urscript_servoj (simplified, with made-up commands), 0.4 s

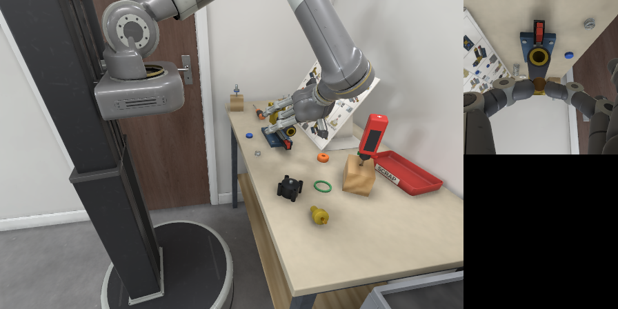R joints -11 61 -53 109 40 114 65, 513 -66 974, 5 71 -70, -99 10 3, 12, tips 0 -20 159, 30 97 175, 0 15 161, -30 94 176. Torso joints 861. Base. Camera 124 -681 1295, 22 81 -54, 96 -28 -1
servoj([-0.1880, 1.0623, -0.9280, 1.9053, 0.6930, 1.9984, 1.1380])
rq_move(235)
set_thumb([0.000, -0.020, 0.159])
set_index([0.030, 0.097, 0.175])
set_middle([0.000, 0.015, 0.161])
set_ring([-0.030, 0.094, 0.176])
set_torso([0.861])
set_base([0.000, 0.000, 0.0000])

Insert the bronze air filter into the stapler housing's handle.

servoj([0.0854, 1.1805, -0.7135, 1.7126, 0.5505, 2.1524, 1.1250])
rq_move(255)
set_thumb([0.000, -0.012, 0.154])
set_index([0.030, 0.095, 0.176])
set_middle([0.000, 0.002, 0.154])
